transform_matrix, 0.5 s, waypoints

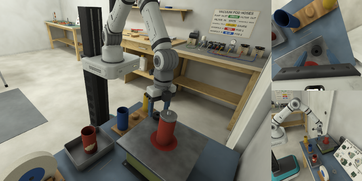R 578 -248 168, 1 0 -100, 44 90 0, 68. Base. Camera 791 -710 549, -51 70 -50, 79 61 5
matrix: -0.900 0.436 0.007 0.578 0.436 0.900 0.000 -0.248 -0.007 0.003 -1.000 0.168; gripper: 0.068
base: 0.000 0.000 0.000

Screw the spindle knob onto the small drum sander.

matrix: -0.900 0.436 0.007 0.578 0.436 0.900 0.000 -0.248 -0.006 0.003 -1.000 0.142
